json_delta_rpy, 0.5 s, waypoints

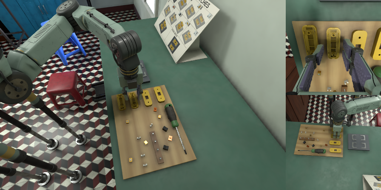R 638 7 54, 0 0 -100, 99 13 0, 41. Camera 651 -358 552, 5 58 -81, 99 -11 -2

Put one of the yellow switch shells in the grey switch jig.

{"arm": {"position": {"x": -0.1, "y": 0.1, "z": -19.7}, "rotation": {"roll": 0.0, "pitch": 0.0, "yaw": 0.1}}}
